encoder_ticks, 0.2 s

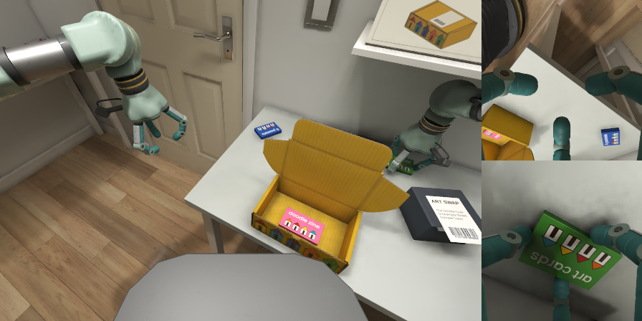R joints 96 54 -115 65 121 -82 -30, 569 -500 18, 8 -6 -100, 46 89 -2, 64, tips 0 -40 146, 34 19 146, -35 19 145. L joints 101 41 -94 96 136 -104 -52, 520 193 151, -1 -14 -99, 75 65 -10, 49, tips 0 32 133, 28 -16 134, -28 -16 133. Torso joints 276. Base. Head 0 47. Camera 107 0 530, 68 0 -74, 0 -100 0
3139,2664,737,2791,3424,1120,1712,64,0,-40,146,34,19,146,-35,19,145,3193,2516,978,3135,3593,867,1457,49,0,32,133,28,-16,134,-28,-16,133,276,0,0,2048,2048,2583

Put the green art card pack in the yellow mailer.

3214,2758,688,3070,3117,1237,1944,49,0,-31,144,22,13,143,-22,13,142,3194,2517,978,3136,3593,867,1458,50,0,33,134,29,-17,134,-29,-17,134,276,0,0,2048,2047,2583
